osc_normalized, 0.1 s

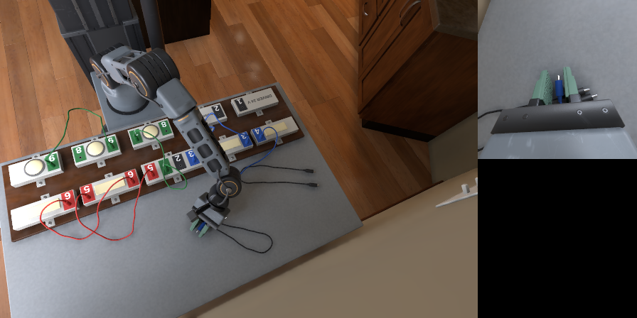R 630 67 10, 35 -62 -71, -87 -49 1, 22. Base. Camera 774 31 867, -33 26 -91, 41 91 11

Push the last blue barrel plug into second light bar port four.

[0.000, 0.000, 0.000, 0.000, 0.000, 0.000, 1.00, 0.000, 0.000, 0.000]
